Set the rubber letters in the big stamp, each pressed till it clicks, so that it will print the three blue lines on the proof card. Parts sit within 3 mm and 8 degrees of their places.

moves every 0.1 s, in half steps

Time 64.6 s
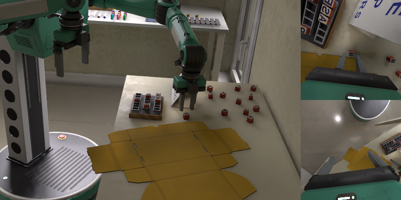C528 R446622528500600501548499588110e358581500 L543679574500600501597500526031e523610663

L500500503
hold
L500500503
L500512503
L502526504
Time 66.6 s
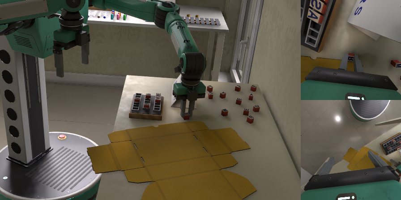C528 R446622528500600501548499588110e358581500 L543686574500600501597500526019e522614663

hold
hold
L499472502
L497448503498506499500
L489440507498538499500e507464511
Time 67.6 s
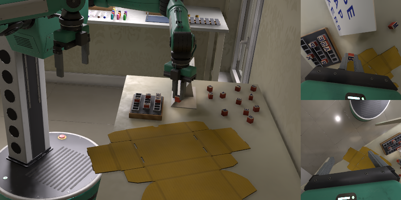C528 R446622528500600501548499588110e358581500 L534669579504600497578495438019e527604673

L453484528500596494500e509492529
L453486528501596493500e508488525
L451490529501594493500e508492528
L450490528501594493500e506492524
L450494528501596490500e506496524
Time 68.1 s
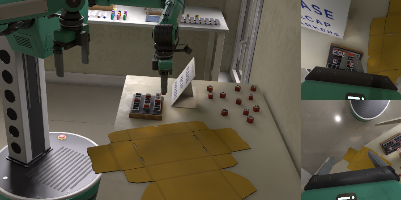C528 R446623528500600501548499588110e358581500 L520666586507600493497493400019e530601681

L448498530502596488500e504496520
L448498530502594488500e504494520
L448502530505594488500e502496513
L453500528505594488500e502494513
L453506528504594485500e502496513
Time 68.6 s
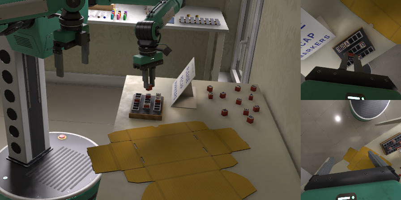C528 R446622528500600501548499588110e358581500 L506667594510599489419501442019e531599687

L454510526504594485500e500494506
L458514525506588487500e500496503
L468518520505572488500e500500503
L476522516502554491500
L488512508501528496500
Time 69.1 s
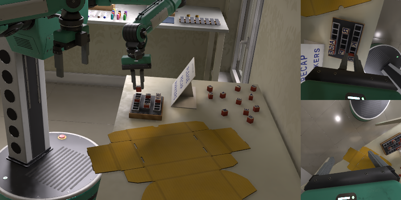C528 R446622528500600501548499588110e358582500 L497672599512598485401513506019e531599688

L496502505501508498500
hold
hold
L502514501497500500500
L500528500
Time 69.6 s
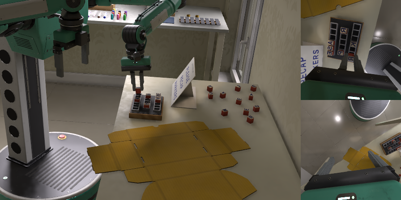C528 R446622528500600501548499588110e358582500 L497674599512598484401513507019e531599688

L500524500
L499514502
L497506503
L498500506
L498500506505500504500
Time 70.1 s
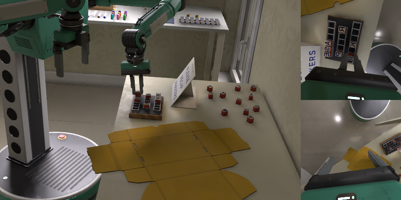C528 R446622528500600501548499588110e358582500 L497677599512598485401513507019e531602688

L499502504512500510500
L499506502521500515500
L501512498523500517500
L501520498514500512500
L500526500
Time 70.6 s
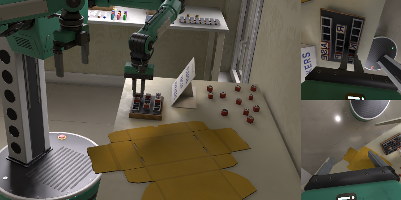C528 R446622528500600501548499588110e358582500 L497680599500600500400500508019e530604683

L500530500
L500532500
L500518500
L499500502
L499498502e500492500
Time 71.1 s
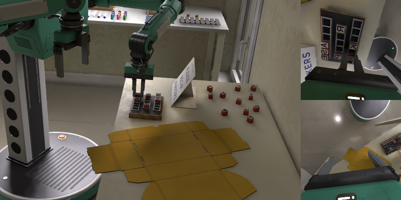C528 R446623528500600501548499588110e359582500 L497680598500600500400500508019e530605683

L499496502e500492500
L499496502500500500500
hold
L499496502500500500512
hold
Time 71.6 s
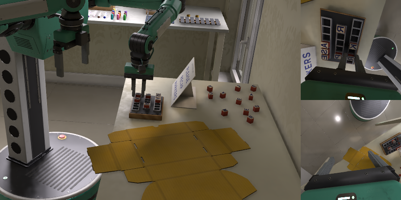C528 R446622528500600501548499588110e358582500 L497679598500600500400500508031e530603683

hold
hold
L500496503
L500474503
L499450504
L497436503
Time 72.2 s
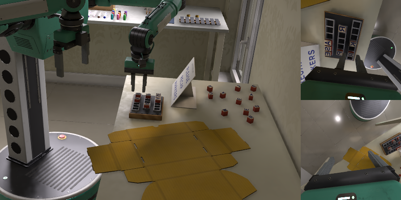C528 R446622528500600501548499588110e358582500 L497672598500600500400500508031e530601683

L499430502
L500440503
L500454503503500500500e499472502
L500476503
L500490503500500500500
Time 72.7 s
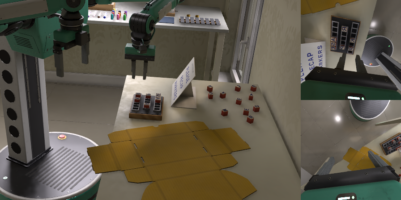C528 R446622528500600501548499588110e358581500 L497660598500600501400500508031e530593684

hold
hold
L499500502 B501499499
B507495495
B519487488
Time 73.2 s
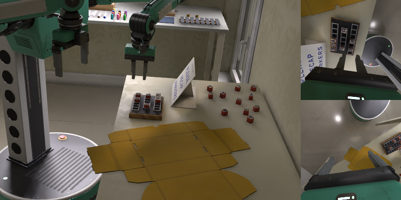C528 R445622526500600500549500587110e358582499 L497660596500600500400500509031e530593682

B531478480
B539471475
B542468472
B542469472
B537473476
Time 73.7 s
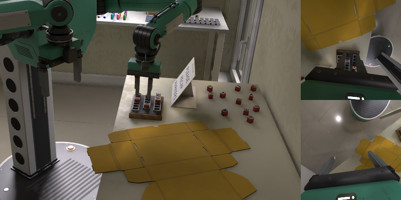C528 R443623494500600501557499582110e353582479 L502661559500600501402500519031e542593645

B527480482
B514490490
hold
hold
hold
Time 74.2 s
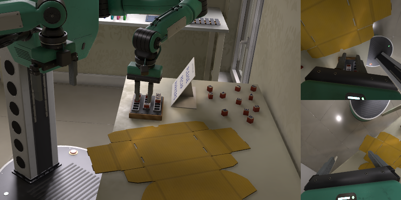C528 R441622489500600500559500581110e351581472 L502660552500600500402500521031e546593632

hold
hold
hold
hold
hold
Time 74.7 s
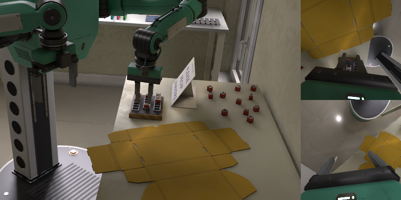C528 R441622488500600501559499581110e351582472 L502660551500600501402500521031e546593631

hold
hold
E508502
E531506
E563512
